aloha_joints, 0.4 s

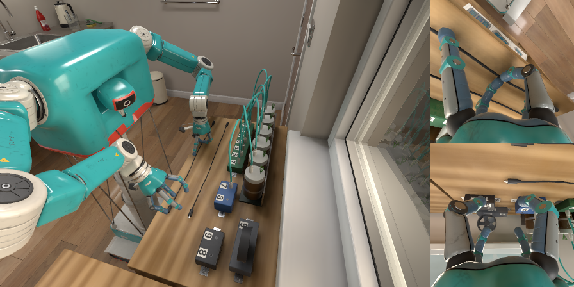R joints 78 59 -107 141 21 -76 68, 382 -214 113, 61 4 -79, 51 74 43, 72, tips 0 -43 123, 43 0 123, 0 43 123, -43 0 123. L joints 44 44 -69 117 54 -88 72, 328 175 8, 0 1 -100, -99 12 0, 0, tips 0 5 111, 88 0 116, 0 -7 111, -83 0 118. Torso joints 473. Base. Camera 628 -539 672, -24 72 -66, 96 29 -4
[0.769, 0.761, -1.206, 2.043, 0.951, -1.529, 1.252, 0.00, 0.000, 0.005, 0.111, 0.088, 0.000, 0.116, 0.000, -0.007, 0.111, -0.083, 0.000, 0.118, 1.360, 1.032, -1.876, 2.456, 0.365, -1.330, 1.192, 0.57, 0.000, -0.043, 0.123, 0.043, 0.000, 0.123, 0.000, 0.043, 0.123, -0.043, 0.000, 0.123, 0.473, 0.000, 0.000, 0.000]

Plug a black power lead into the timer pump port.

[0.794, 0.778, -1.176, 2.087, 0.994, -1.568, 1.270, 0.00, 0.000, -0.002, 0.105, 0.084, 0.000, 0.118, 0.000, 0.004, 0.102, -0.085, 0.000, 0.117, 1.360, 1.031, -1.876, 2.456, 0.364, -1.330, 1.192, 0.58, 0.000, -0.043, 0.123, 0.043, 0.000, 0.123, 0.000, 0.043, 0.123, -0.043, 0.000, 0.123, 0.473, 0.000, 0.000, 0.000]
